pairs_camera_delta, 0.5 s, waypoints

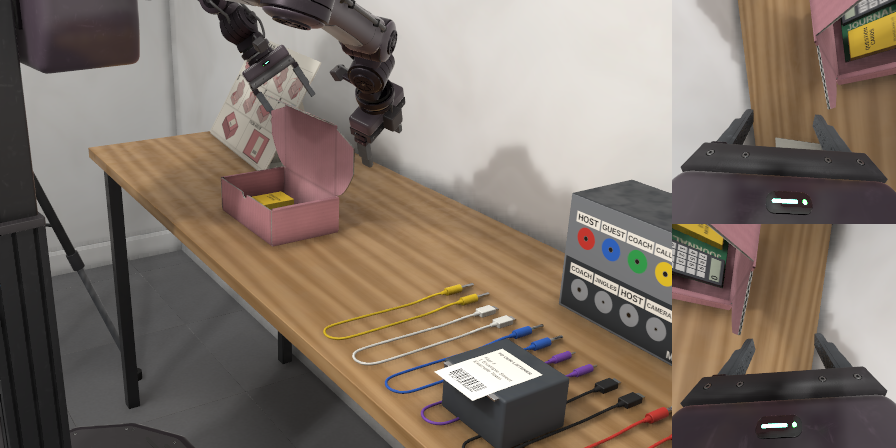R 88 -155 1621, 13 54 83, 59 -72 37, 86. L -97 -271 1901, 56 80 19, -81 58 -5, 86. Base. Camera 1446, 1 -93 -37

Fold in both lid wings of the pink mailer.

R: position x=-35 y=+2 z=-8 rotation rx=-0.4 ry=-0.4 rz=+0.0 | L: position x=-22 y=+12 z=-27 rotation rx=+0.0 ry=+0.3 rz=-0.4 | base forward=+0 left=+0 turn_left=+0.0
